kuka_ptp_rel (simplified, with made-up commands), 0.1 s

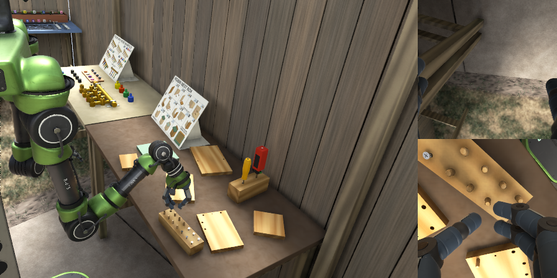R joints -3 2 125 -27 -96 -146, 478 -248 938, 0 0 -100, -75 66 0, 13, tips 0 -15 146, 12 15 147, -12 14 147. L joints 49 -12 107 -27 -107 -44, 255 488 743, 20 21 -96, -97 -7 -22, 126, tips 0 75 145, 12 -74 147, -12 -74 147. Torso joints 618. Base. Camera -60 -1081 1781, 54 69 -48, 82 -57 11

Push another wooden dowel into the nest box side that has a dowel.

R: PTP_REL {A1 -0.05, A2 -0.72, A3 -0.77, A4 0.03, A5 1.31, A6 0.72}
R: GRIP(12.8)
